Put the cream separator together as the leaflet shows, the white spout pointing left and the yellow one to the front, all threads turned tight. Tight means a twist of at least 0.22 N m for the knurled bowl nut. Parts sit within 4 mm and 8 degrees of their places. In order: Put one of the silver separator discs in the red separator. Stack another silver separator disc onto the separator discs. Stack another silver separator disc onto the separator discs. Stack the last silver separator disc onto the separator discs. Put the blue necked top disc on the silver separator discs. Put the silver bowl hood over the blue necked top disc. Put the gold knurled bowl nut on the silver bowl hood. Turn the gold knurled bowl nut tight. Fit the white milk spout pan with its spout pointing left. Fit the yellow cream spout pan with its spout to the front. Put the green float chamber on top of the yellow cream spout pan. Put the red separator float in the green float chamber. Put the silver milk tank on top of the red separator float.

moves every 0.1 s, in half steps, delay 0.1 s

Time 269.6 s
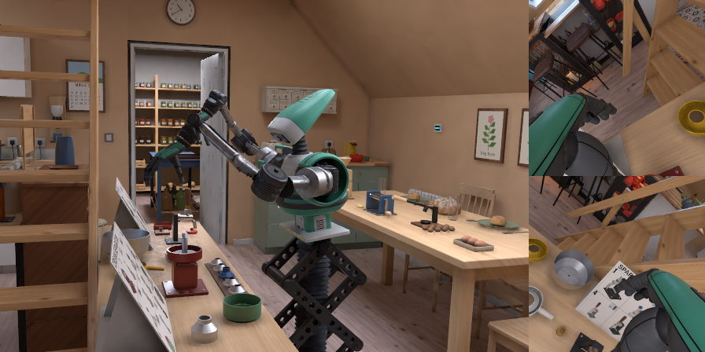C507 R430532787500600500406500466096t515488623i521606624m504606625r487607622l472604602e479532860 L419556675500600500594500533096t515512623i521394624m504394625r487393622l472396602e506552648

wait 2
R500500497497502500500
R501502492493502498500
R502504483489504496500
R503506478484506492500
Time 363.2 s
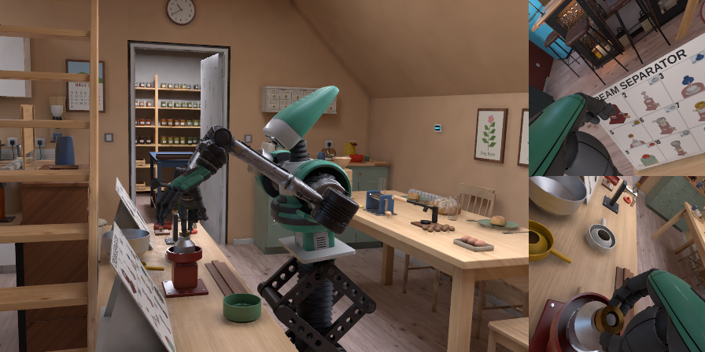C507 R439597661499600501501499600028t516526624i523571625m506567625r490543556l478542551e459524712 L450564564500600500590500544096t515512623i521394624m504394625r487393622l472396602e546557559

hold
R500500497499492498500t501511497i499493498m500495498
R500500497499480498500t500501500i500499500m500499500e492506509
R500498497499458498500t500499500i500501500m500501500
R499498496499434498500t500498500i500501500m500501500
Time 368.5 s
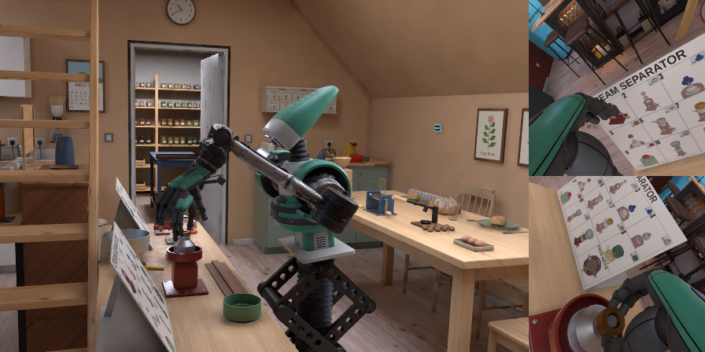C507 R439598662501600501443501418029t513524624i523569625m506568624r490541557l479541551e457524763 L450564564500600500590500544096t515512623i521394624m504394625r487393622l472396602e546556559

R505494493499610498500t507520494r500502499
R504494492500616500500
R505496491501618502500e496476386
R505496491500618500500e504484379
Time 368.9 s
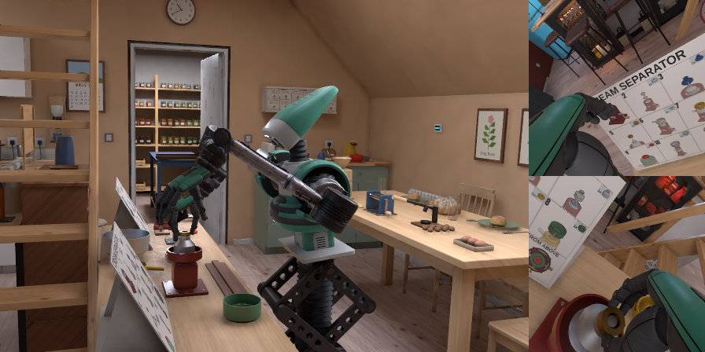C507 R439597662501600500401501485029t514525624i523569625m506568624r490543556l479541551e453525750 L450564564500600500590500544096t515512623i521394624m504394625r487393622l472396602e546557559

R504496492502620499500e506498388
R502498493502620499500e512502396
R502498493502618499500
R503500495500618497500e512518422
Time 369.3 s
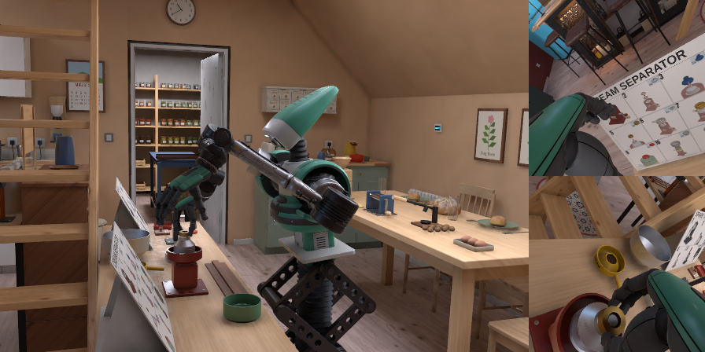C507 R438597662500600499426500567029t515526624i524570626m506569624r490543556l479541551e454523728 L450564564500600500590500544096t515512623i521394624m504394625r487393622l472396602e546557559

R502500496500612497500t505517496m500492498e518508435
R502500496500592497500
R502500496500568497500e516498465
R502500496500538497500t502517495i498486496e520484474
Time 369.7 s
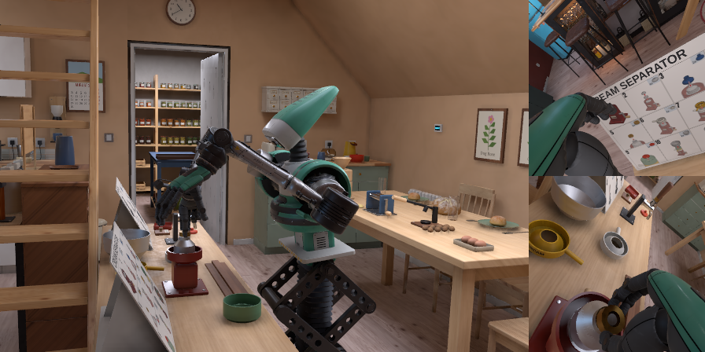C507 R439597661500600500490500600029t518526624i524571626m506569624r490543556l479541551e457526715 L450564564500600500590500544096t515512623i521394624m504394625r487393622l472396602e546557559

hold
hold
hold
R502500499500492500500t500509498i499493499m500496499
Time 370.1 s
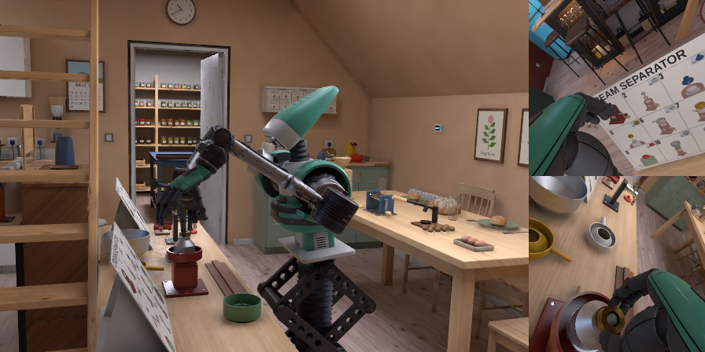C507 R439597661500600500501500600029t518526624i524571625m506569625r490543556l479541551e459524712 L450564564500600500590500544096t515512623i521394624m504394625r487393622l472396602e546557559

R502500499500480500500t500501500i500500501m500499500e493504511
R500500500498456501500t500499500i500501500m500501500e485508522
R500500500498434501500t500499500i500501500m500502500
R499498498500410503500t499498500i500502499m500502500
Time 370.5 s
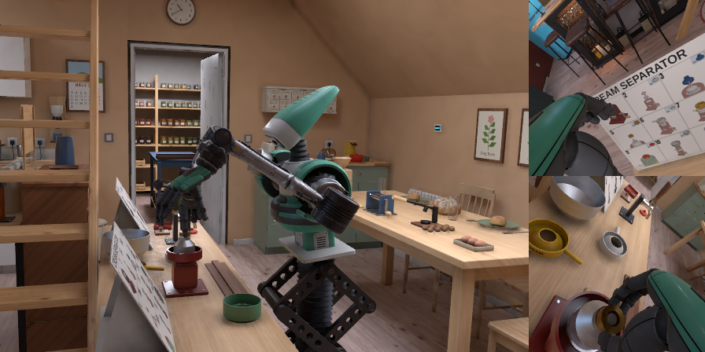C507 R439597661501600500478500598032t518525624i524573626m505570625r490543556l479541551e458525714 L450564564500600500590500544096t515512623i521394624m504394625r487393622l472396602e546556559

R499496498500390503500t499497500i500502500m500502500
R500496500500382503500i500503500m500503500e488484576
R500496500500382503500t500498500i500501500
R498498501500382503500e492492596
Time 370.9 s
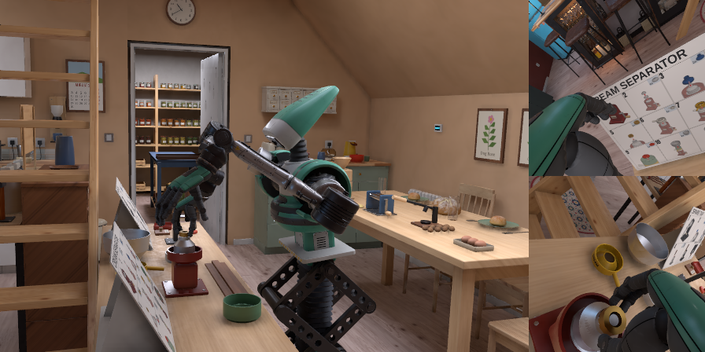C507 R439597661501600500415500552038t518522624i524576626m505574625r490543556l479541551e456521726 L450565564500600500590500544096t515512623i521394624m504394625r487393622l472396602e546556559

R498496501500382503500i500499500
R500498503500382503500t499498500m501499500r500499502l500498502e497514612
R498500504500384503500t498498500i500499500r500498506l500498505
R497498502500392503500r500499504l501498505e503534597
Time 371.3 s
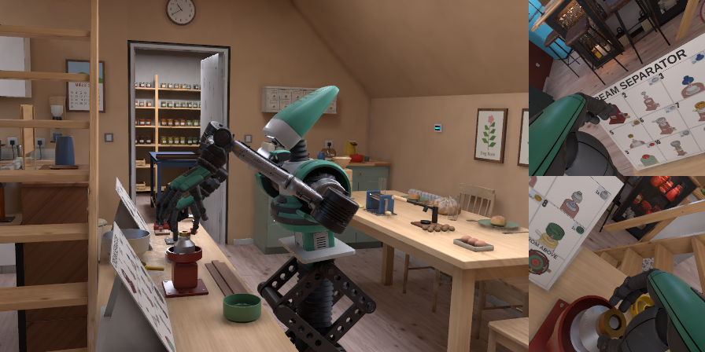C507 R439597661500600501406500467039t517520624i524575626m506574625r490542557l478540552e455521747 L450564564500600500590500544096t515512623i521394624m504394625r487393622l472396602e546556559

R495500504498402501500m500501500l500500503
R497500502498410501500t499499500m500501500r500500502l500500502
R496500501500418500500
R496500501500422500500r500500502l501500502e493538521
